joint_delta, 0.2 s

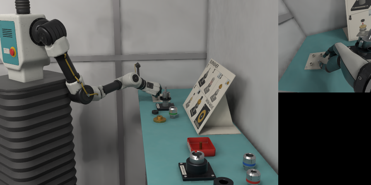R joints 18 2 77 -20 -38 90, 637 -272 50, 70 37 -61, 47 -88 0, 12, tips 15 28 124, 15 66 126, 7 44 74, -10 40 66, -21 39 59. Torso joints 430. Base. Camera -884 -1444 578, 73 63 -27, 65 -76 -2

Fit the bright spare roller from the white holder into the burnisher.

R500500497494501505499t500501500i500500500m499500500r500500500l500500500 B500500500
